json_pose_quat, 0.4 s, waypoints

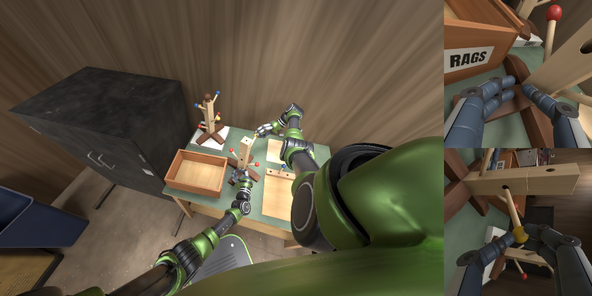R 583 -445 211, 5 96 -28, -5 28 96, 11, tips 0 -13 144, 12 17 146, -12 15 145. L 467 -272 62, 91 -10 -40, 10 -89 45, 10, tips 0 14 145, 12 -13 147, -12 -13 147. Camera 100 -28 882, 56 -21 -80, -36 -93 0
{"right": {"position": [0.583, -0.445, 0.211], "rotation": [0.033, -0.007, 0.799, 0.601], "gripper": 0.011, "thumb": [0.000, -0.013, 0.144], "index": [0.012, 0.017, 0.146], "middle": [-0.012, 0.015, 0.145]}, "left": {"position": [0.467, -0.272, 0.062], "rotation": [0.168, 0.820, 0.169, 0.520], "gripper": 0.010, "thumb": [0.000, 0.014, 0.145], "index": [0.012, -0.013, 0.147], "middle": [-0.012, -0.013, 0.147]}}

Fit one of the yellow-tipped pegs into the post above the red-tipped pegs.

{"right": {"position": [0.581, -0.444, 0.210], "rotation": [0.034, -0.007, 0.800, 0.599], "gripper": 0.000, "thumb": [0.000, 0.006, 0.135], "index": [0.012, -0.003, 0.137], "middle": [-0.012, -0.002, 0.138]}, "left": {"position": [0.466, -0.270, 0.052], "rotation": [0.171, 0.821, 0.171, 0.516], "gripper": 0.017, "index": [0.012, -0.013, 0.146], "middle": [-0.012, -0.028, 0.150]}}
